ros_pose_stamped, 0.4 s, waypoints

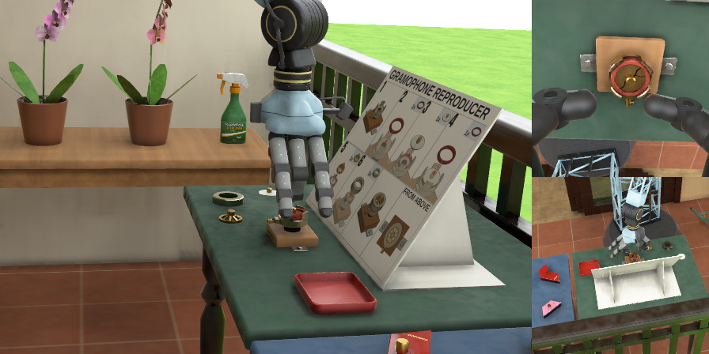R 598 -318 75, 2 0 -100, -23 -97 0, 40, tips 0 -33 158, 30 124 157, 0 31 160, -30 124 157. Camera -1 -1462 453, 42 87 -26, 90 -42 5
pose: {position: {x: 0.5976, y: -0.3177, z: 0.0749}, orientation: {x: 0.993, y: -0.118, z: 0.008, w: 0.001}}
gripper: {position: 0.0404}
thumb: {thumb_x: 0.0000, thumb_y: -0.0331, thumb_z: 0.1579}
index: {index_x: 0.0303, index_y: 0.1243, index_z: 0.1569}
middle: {middle_x: 0.0000, middle_y: 0.0307, middle_z: 0.1605}
ring: {ring_x: -0.0303, ring_y: 0.1243, ring_z: 0.1570}

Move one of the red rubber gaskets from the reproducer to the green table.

pose: {position: {x: 0.6051, y: -0.3301, z: 0.0789}, orientation: {x: 0.994, y: -0.111, z: -0.001, w: -0.003}}
gripper: {position: 0.0400}
thumb: {thumb_x: 0.0000, thumb_y: -0.0324, thumb_z: 0.1588}
index: {index_x: 0.0303, index_y: 0.1234, index_z: 0.1577}
middle: {middle_x: 0.0000, middle_y: 0.0308, middle_z: 0.1604}
ring: {ring_x: -0.0303, ring_y: 0.1244, ring_z: 0.1578}
